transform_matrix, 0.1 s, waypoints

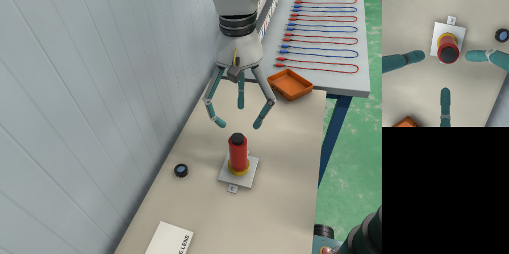R 394 -38 208, 0 0 -100, 92 -39 0, 66, tips 0 -40 199, 34 20 199, -34 20 199. Camera 308 371 614, 32 -63 -71, -94 -31 -15
matrix: 0.389 0.921 0.002 0.394 0.921 -0.389 0.001 -0.038 0.002 0.001 -1.000 0.208; gripper: 0.066; thumb: 0.000 -0.040 0.199; index: 0.034 0.020 0.199; middle: -0.034 0.020 0.199

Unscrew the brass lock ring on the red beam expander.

matrix: 0.447 0.895 0.003 0.394 0.895 -0.447 0.000 -0.043 0.001 0.002 -1.000 0.206; gripper: 0.069; thumb: 0.000 -0.041 0.200; index: 0.035 0.020 0.199; middle: -0.035 0.020 0.199
